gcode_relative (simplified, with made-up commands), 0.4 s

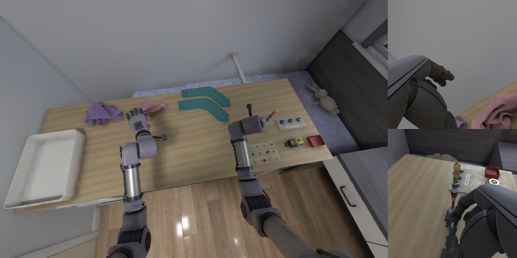R 562 -365 968, 48 10 -87, -4 -99 -14, 2, tips 15 34 108, 22 56 110, 5 45 63, -12 42 56, -28 40 50. L 607 209 1017, 52 24 -82, -80 -21 -57, 96, tips 15 12 123, 26 -105 124, 5 -106 125, -16 -106 122, -40 -102 103. Base. Camera 221 -8 1673, 43 -5 -90, -12 -99 0

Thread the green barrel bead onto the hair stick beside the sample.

T1 G91 G1 X0.8 Y-0.1 Z-4.8 A0.0 B0.0 C0.0 S0.3
T1 M100 (thumb) -0.3 -1.8 0.6
T1 M100 (index) 0.0 1.0 0.1
